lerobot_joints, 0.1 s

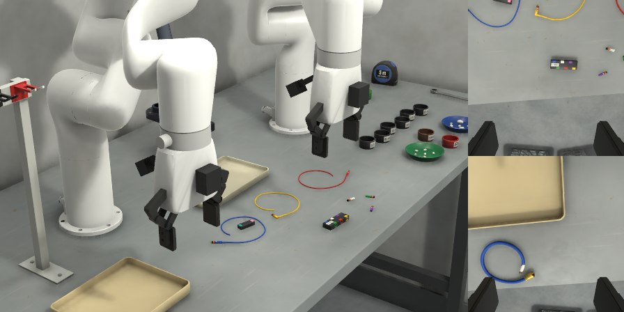R joints -85 -33 68 141 37 59 139, 428 -410 153, 0 0 -100, 0 100 0, 89. L joints 39 19 7 99 -2 63 -134, 459 -62 195, 0 0 -100, 0 100 0, 89. Camera 1201 -1153 758, -61 67 -41, 74 67 -2
{"right_j1.pos": -84.7, "right_j2.pos": -33.2, "right_j3.pos": 68.4, "right_j4.pos": 140.5, "right_j5.pos": 36.5, "right_j6.pos": 58.8, "right_j7.pos": 139.1, "right_grip.pos": 100, "left_j1.pos": 38.6, "left_j2.pos": 18.6, "left_j3.pos": 6.8, "left_j4.pos": 98.6, "left_j5.pos": -2.4, "left_j6.pos": 62.9, "left_j7.pos": -133.9, "left_grip.pos": 100}

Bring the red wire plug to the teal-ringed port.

{"right_j1.pos": -83.9, "right_j2.pos": -33.2, "right_j3.pos": 68.0, "right_j4.pos": 140.8, "right_j5.pos": 36.4, "right_j6.pos": 58.7, "right_j7.pos": 137.9, "right_grip.pos": 100, "left_j1.pos": 38.6, "left_j2.pos": 18.2, "left_j3.pos": 6.7, "left_j4.pos": 99.3, "left_j5.pos": -2.3, "left_j6.pos": 62.6, "left_j7.pos": -133.0, "left_grip.pos": 100}
